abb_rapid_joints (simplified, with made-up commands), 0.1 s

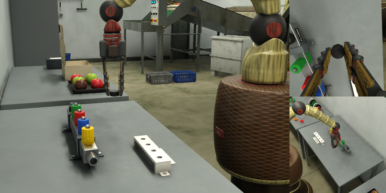R joints 13 9 43 83 1 45 -94, 573 -118 965, -2 1 -100, -99 15 2, 32. Torso joints 253. Camera 788 1126 1242, -25 -94 -23, -97 26 0
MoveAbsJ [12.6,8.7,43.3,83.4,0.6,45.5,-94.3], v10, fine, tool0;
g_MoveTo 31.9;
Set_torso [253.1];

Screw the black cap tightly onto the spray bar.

MoveAbsJ [12.9,16.3,40.0,75.3,0.3,48.9,-103.3], v400, fine, tool0;
g_MoveTo 22.4;
